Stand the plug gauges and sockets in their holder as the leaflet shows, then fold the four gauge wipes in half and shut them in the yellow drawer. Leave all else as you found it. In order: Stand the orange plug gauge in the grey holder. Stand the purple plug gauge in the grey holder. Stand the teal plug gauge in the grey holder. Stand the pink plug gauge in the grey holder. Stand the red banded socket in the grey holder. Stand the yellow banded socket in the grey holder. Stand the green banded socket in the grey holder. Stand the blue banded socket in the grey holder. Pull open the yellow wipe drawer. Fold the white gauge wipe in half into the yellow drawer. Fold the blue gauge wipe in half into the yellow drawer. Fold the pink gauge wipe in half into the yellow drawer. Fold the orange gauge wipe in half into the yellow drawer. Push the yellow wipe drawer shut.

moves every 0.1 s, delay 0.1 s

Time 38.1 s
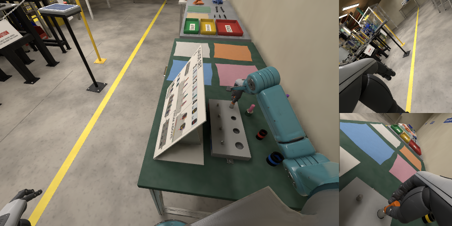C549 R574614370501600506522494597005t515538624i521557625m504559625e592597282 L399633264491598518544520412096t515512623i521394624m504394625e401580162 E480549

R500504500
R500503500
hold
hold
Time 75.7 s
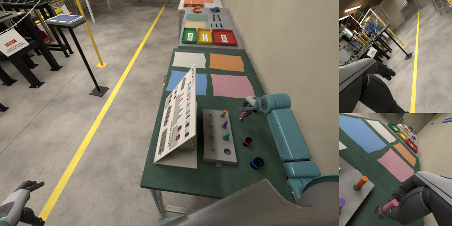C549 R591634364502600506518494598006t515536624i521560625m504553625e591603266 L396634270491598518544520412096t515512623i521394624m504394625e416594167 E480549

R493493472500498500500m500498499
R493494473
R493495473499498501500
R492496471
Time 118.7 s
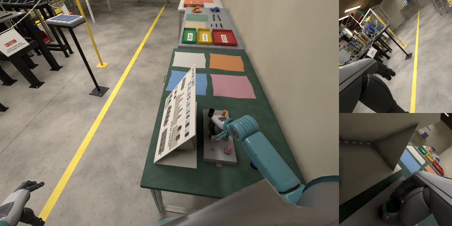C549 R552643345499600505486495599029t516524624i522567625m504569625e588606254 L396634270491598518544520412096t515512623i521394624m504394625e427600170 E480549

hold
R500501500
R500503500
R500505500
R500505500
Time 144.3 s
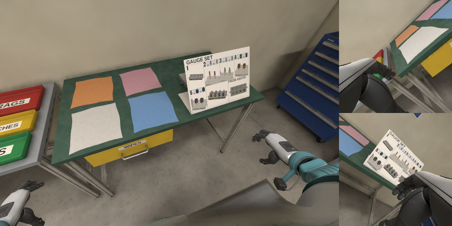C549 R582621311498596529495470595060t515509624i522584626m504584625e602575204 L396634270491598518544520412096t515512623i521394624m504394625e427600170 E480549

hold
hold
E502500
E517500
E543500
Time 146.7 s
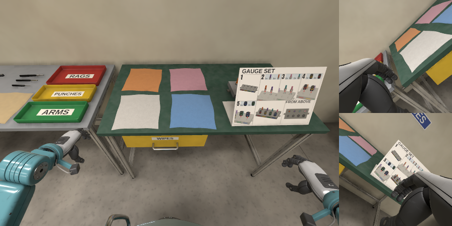C549 R596624294504594534512466593045t516516624i522576626m504576625e599585185 L418624318499598518506518402069t515495624i521412626m504410625e404604222 E500549

R469505535504490500500t500504500i499496499m500498500 L503473538498503500500t500487500i500511500m500512500
R460504528505493500500t500502500i500500499m500499500 L503473538t500498500i500501500m500501500
R453503523506496500500i500501500 L504472537499503499500t500491499i500505499m500503499
R451502522506496500500 L508472536498504499500t500499500i500504500m500504500
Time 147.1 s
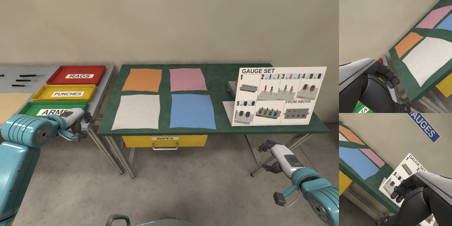C549 R582626308500592540501460592040t516519624i521573625m504574625e595596197 L419612334499599515503515401049t515484624i521421626m504420625e402601244 E500549

R452503522506496501500 L511472537498504500500t500497500m500505500
R453503522506496501500 L512472537498504500500t500499500m500501500
R453503522506496501500 L512472536498504500500t501488498i500507499m500503499
R452503522506497500500e469516520 L511472536498504500500t500501500i500500499m500501500
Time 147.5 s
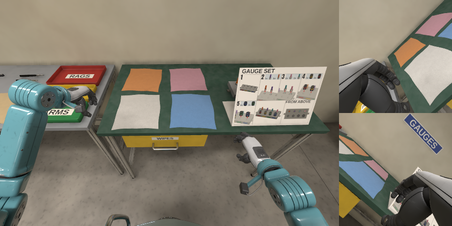C549 R561627318498588548496452588040t516519624i521575626m504574625e579606205 L424601350500599511497511401040t515480624i521426626m504424625e404594265 E500549

R452502517506498500500e475511517 L508480526499503500500t500503500i500499500
R453501510506499501500e477508511 L504491511t499506501
R453501506506501501500e476506508
R453500505506501501500e475505509 L499499499
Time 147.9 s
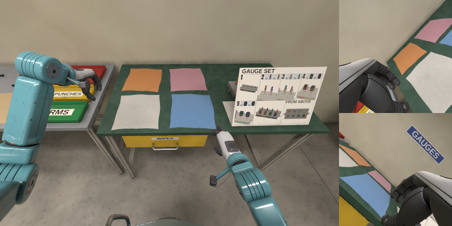C549 R541628324496583555494445583040t516519624i521575626m504574625e568610210 L427594358500600509494509401040t515480624i521426625m504425625e406590273 E500549

R453500505505501500500e475504510
R454501505505501500500e477503511
R454501506506501500500e479503514
R454500506506501501500e483503519
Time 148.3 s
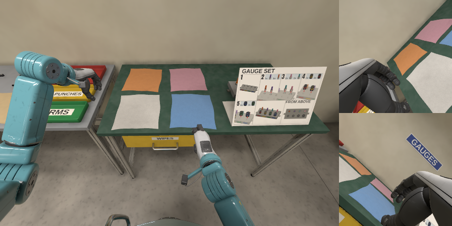C549 R522628327497579561496439579040t516519624i521575626m504574625e558612215 L426594358500600510494510401041t515481624i521426625m504425625e406590273 E500549

R453500506505501501500e487503524
R454500506505501500500e490503529
R467501504504501500500e494502523
R486500501e498501511
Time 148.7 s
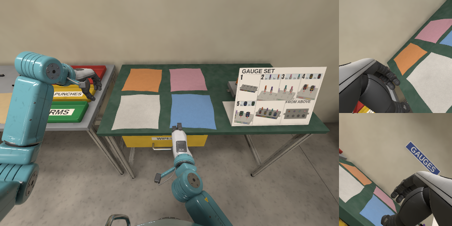C549 R502628329498574568498432574040t516519624i521575626m504574625e553613226 L426594358500600510494510401041t515481624i521426625m504425625e406590273 E500549

hold
hold
hold
hold
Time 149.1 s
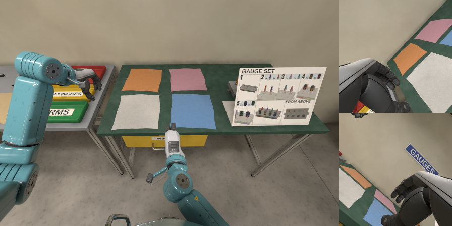C549 R501628330498573568498432573040t516519624i521575626m504574625e553613226 L426594358500600510494510401041t515481624i521426625m504425625e406590273 E500549

hold
hold
R501501500
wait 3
L500501500
R500504500e506505507 L500505500e500505500
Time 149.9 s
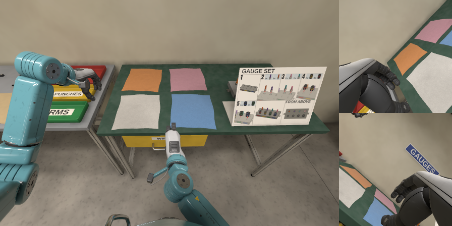C549 R501628330498573568498432573040t516519624i521575626m504574625e554613226 L426594358500600510494510401041t515481624i521426625m504425625e406590273 E500549

R500510500e512511513 L500511500e499510500
R500517501e515518516 L500517501e498517501
R500522501e511521513 L500521501e498521501
R500526500e505522507 L500526500e498524500
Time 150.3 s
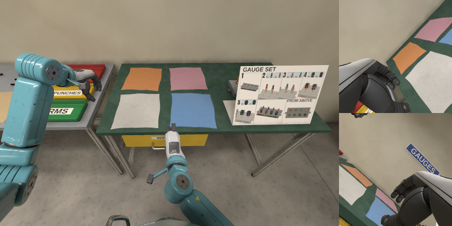C549 R501628329498573568498432573040t516519624i521575626m504574625e559615230 L426595357500600510494510401041t515481624i521426625m504425625e405591272 E500549

R500527500e501522502 L500527500e497524499
R499524500e500522501 L500525500e497523501
R499524500e500522501 L500524500e498523501
R500521500e500522501 L500521500e498522502
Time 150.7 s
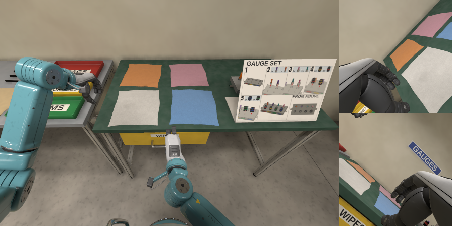C549 R501630326498573568498432573040t516519624i521575626m504574625e559615229 L426596355500600510494510401041t515481624i521426625m504425625e404592270 E500549

R500521500e500522500 L500521500e498522503
R500521500e500522500 L500521500e498522503
R500522500e500522501 L500522500e498523502
R500522500e501522501 L500522500e498522503
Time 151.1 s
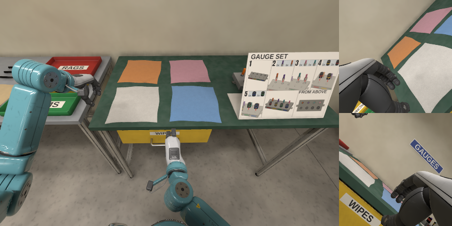C549 R501630324498573568498432573040t516519624i521575626m504574625e559615226 L426596352500600510494510401041t515481624i521426625m504425625e404592268 E500549

R500522500e500522501 L500522500499500500500e498522503
R500522500e500521501 L500522500e497522503
R500521500e500521501 L500520500e497522502
R500519500e500521501 L500520500e497522502
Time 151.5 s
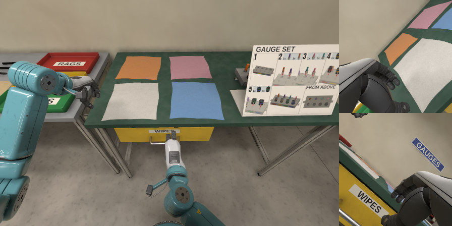C549 R501630321498573568498432573040t516519624i521575626m504574625e560614223 L426596349500600509494509401041t515481624i521426625m504425625e402593266 E500549

R500520500e500521501 L500520500e497522502
R500521500e501521501 L500520500e496522502
R500518500e501521501 L500517500e496521503
R500511500e500519501 L500512500501500500500e495518505
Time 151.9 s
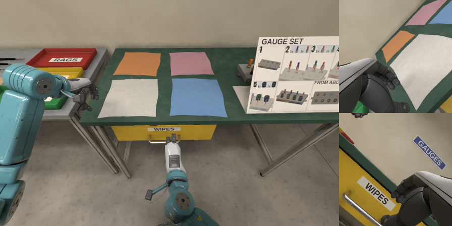C549 R501630317498573568498432573040t516519624i521575626m504574625e560614220 L427596346500600509494509401041t515481624i521426625m504425625e401593264 E500549

R500505500e500512500 Le496510503
hold
hold
hold
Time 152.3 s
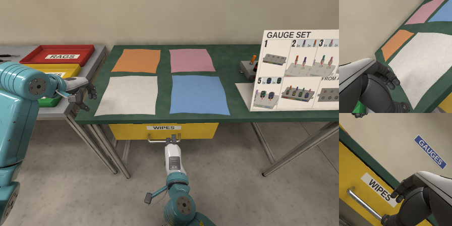C549 R501627315498573568498432573040t516519624i521575626m504574625e560613219 L427593344500599510494510401041t515481624i521426625m504425625e400591263 E500549

hold
L500501500
R501502503500499500500t500501500i500499500
R503510512500496500500t500505499i500496499m500498499
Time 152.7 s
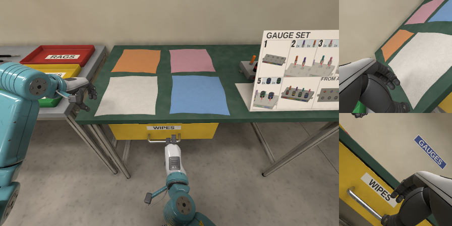C549 R501627315498573568498432573040t516519624i521575626m504574625e560613219 L427593344500599510494510401041t515481624i521426625m504425625e400591263 E500549

R505517521500492500500t499500500i500499500m500499500
R506521525500490500500t500504500i500497500m500498500
R505518522500491500500t500499500i500501500m500501500 L500500500
R504510512i499500500m500499500
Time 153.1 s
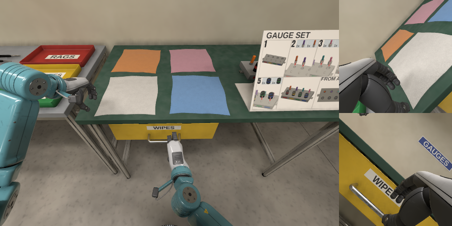C549 R503634324491573568490432572035t515522624i521572625m504573625e566613227 L427593344500599510494510401041t515481624i521426625m504425625e400591263 E500549

Rt500499500i500501500
R500500500
hold
hold
hold
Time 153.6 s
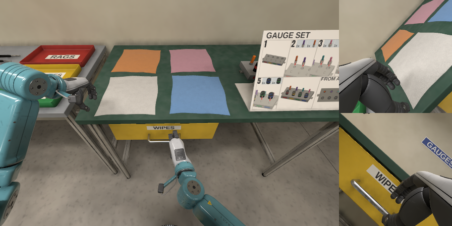C549 R503635326489573567488432572036t515521624i521572625m504572625e567613228 L426593344500599510494510401041t515481624i521426625m504425625e400591263 E500549

hold
R499500499
hold
R499500500
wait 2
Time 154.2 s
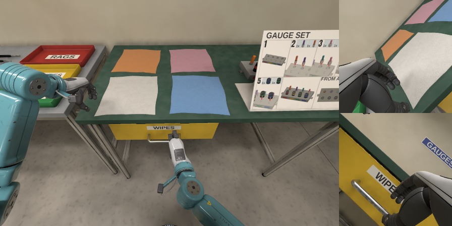C549 R503635326489573567488432572036t515521624i521572625m504572625e567613228 L426593344500599510494510401041t515481624i521426625m504425625e400591263 E500549

R499505504t500501500i500499500m500499500
R499510509t500502500m500499500
R498512511t500506499i500496499m500498499
R498511511t500501500i500499500m500501500
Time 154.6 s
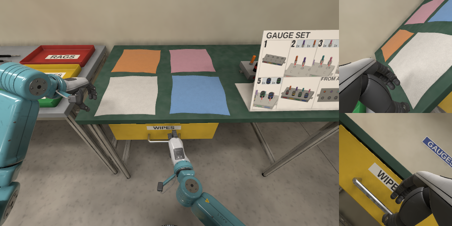C549 R502639329489573567488432572033t515524624i521571625m504571625e565613230 L426593344500599510494510401041t515481624i521426625m504425625e400591263 E500549

R498511511t500504500i500497500m500499500
R499511511t500499501i500500501m500499501
Rt500502500i500499500m500499500
R500503502t500499500m500499500
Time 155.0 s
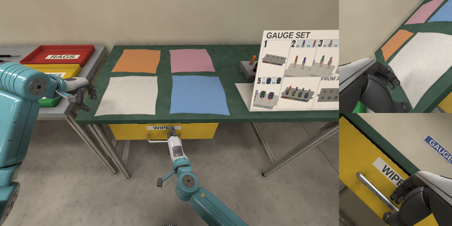C549 R502643332489573567488432572030t515525624i521569626m504570625e563613233 L427593344500599510494510401041t515481624i521426625m504425625e400591263 E500549

hold
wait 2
Rt500504500i500496500m500496500
hold
Rt500504500i500496500m500496500
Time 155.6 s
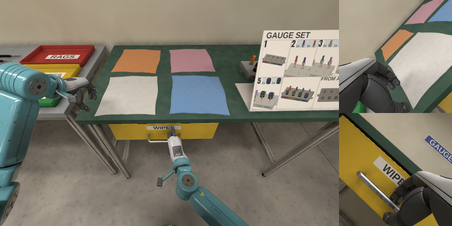C549 R502643333489573567488432572024t515527624i521566625m504567625e563613233 L426593344500599510494510401041t515481624i521426625m504425625e400591263 E500549

Rt500504500i500495500m500496500
Rt500504500m500496500
Ri500495500m500496500
Rt500504500i500495500m500496500
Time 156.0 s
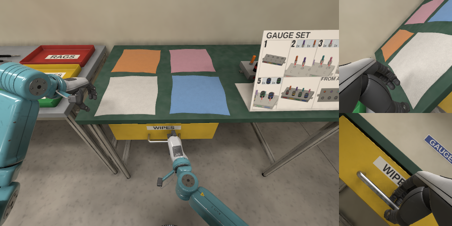C549 R502643333489573567488432572015t516532624i521561625m504562625e563613233 L426593344500599510494510401041t515481624i521426625m504425625e400591263 E500549

Rt499504500i500495500m500496500
Rt499504500i500495500m500495500
Rt500504500i500495500m500495500
Rt500504500i500499500m500495500
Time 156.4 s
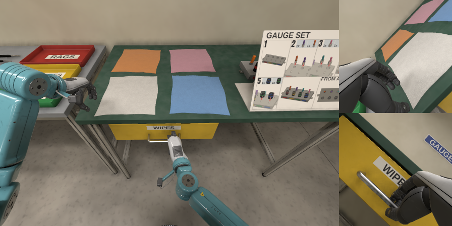C549 R502643333489573567488432572006t515536624i521556626m504557625e563613233 L426593344500599510494510401041t515481624i521426625m504425625e400591263 E500549

Rt500499500m500495500
Rt500499500m500495500
Rt501511496i499490497m500498498
Rt502522492i499484494m500496497
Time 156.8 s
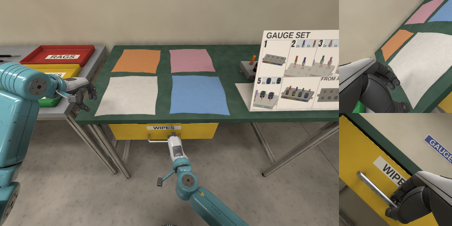C549 R502643333489573567488432572002t515537624i521555626m504552625e563613233 L426593344500599510494510401041t515481624i521426625m504425625e400591263 E500549

Rt503529487i498480491m500493495
Rt503526488
Ri497480491
Rt502524489m501496498
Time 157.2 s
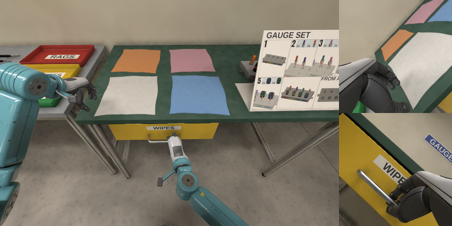C549 R502644333489573567489432573000t516541623i524553625m504549623e563613233 L426593344500599510494510401041t515481624i521426625m504425625e400591262 E500549

hold
hold
R500496496
R500497494
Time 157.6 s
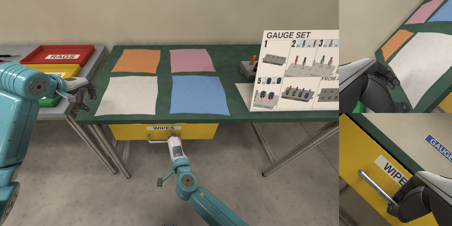C549 R502644332489573567488432573000t515541623i518553625m505549623e563613233 L427593344500599510494510401041t515481624i521426625m504425625e400591262 E500549

R500498492
R500498491
R501498487
R501498484
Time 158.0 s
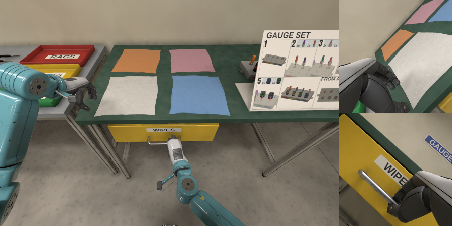C549 R502644329489573567489432572000t515541623i518553625m505549623e564613230 L426593344500599510494510401041t515481624i521426625m504425625e400591262 E500549

R501498482i501480491m500497499e508499489
R500498481
R500498477
R500498474
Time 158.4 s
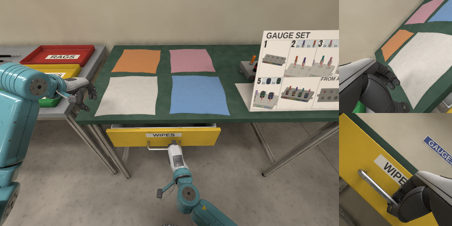C549 R502644322489573567489432572000t516542623i521553625m505549623e566613226 L426594344500599510494510401041t515481624i521426625m504425625e400591262 E500549

R500498471
R500498471t501524489
R500498472
R500498472
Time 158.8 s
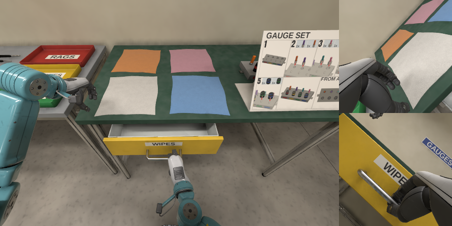C549 R502644311489573567489432572000t516542623i521553625m505549623e569612218 L426594344500599510494510401041t515481624i521426625m504425625e400591262 E500549

R500498472
R500498471
R500498471
R500498473
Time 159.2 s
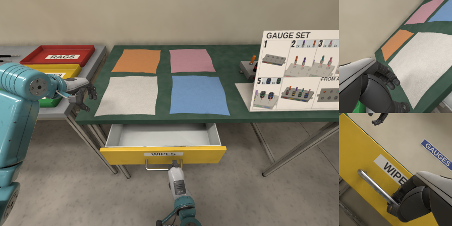C549 R502644299489573567489432572000t516542623i521553625m505549623e571611210 L427594344500599510494510401041t515481624i521426625m504425625e400591262 E500549

R500498483
hold
hold
hold
R500498499i498479489m500496497
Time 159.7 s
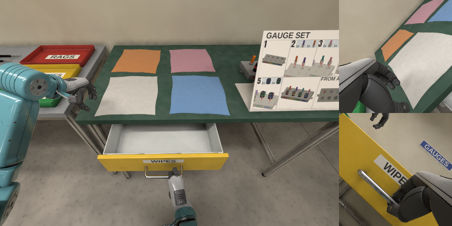C549 R503644295489573567489432572000t516541623i522551625m505548622e572610208 L426594344500599510494510401041t515481624i521426625m504425625e400591262 E500549

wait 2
R501498500i497481490 B499501500
R502498502 B497502500
R503498503 B495503501
R504498505 B494504501
R505498506 B493505500
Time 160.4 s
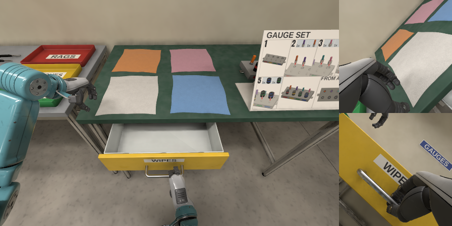C549 R504644297489573567489432572000t516541623i522551625m505548622e572610209 L426594344500599510494510401041t515481624i521426625m504425625e400591262 E500549

R506498507 B492506500
R508498508 B491507501
R509498510 B490508501
R509498511 B489508501
